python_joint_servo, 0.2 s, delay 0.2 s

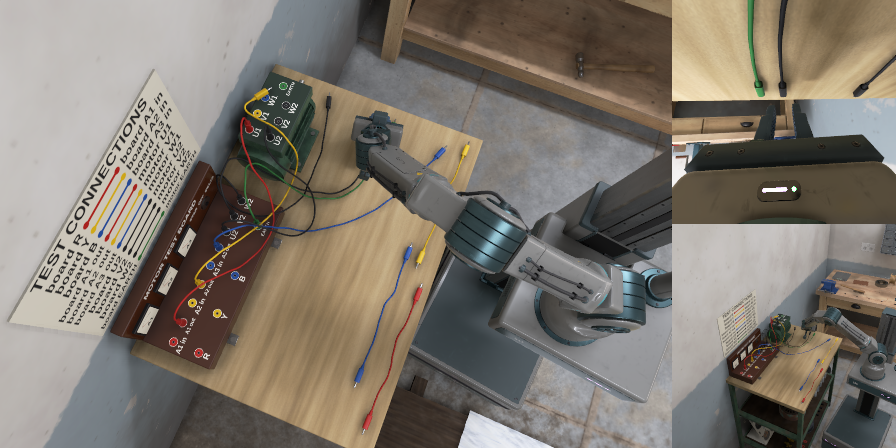R joints 69 50 -36 97 -35 28 -78, -131 -586 51, -68 -21 -70, 30 -96 0, 23. Torso joints 497. Base. Camera 440 -411 1171, -25 -12 -96, -49 87 2
arm.servo_j([1.201, 0.871, -0.636, 1.693, -0.614, 0.493, -1.362])
arm.gripper.move(0.023)
torso.move(0.497)
base.move(0.000, 0.000, 0.000)

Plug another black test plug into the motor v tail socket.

arm.servo_j([1.218, 0.907, -0.632, 1.675, -0.607, 0.483, -1.348])
